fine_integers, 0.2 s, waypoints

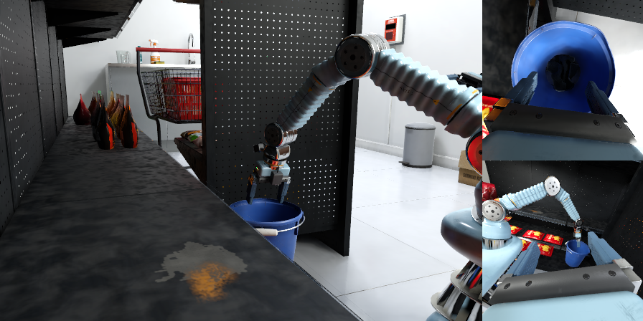R 465 -116 608, -11 99 -9, 92 14 37, 94. L 622 453 269, 33 6 -94, -1 -100 -6, 94. Camera -447 944 618, 92 -35 -19, -36 -93 0
46453,-11603,60819,-9572,-15925,-13511,9400,62197,45329,26892,-30391,242,-5117,9363

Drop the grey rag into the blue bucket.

46455,-11622,60814,-9571,-15930,-13524,9400,60689,44606,32028,-30406,251,-5083,9363
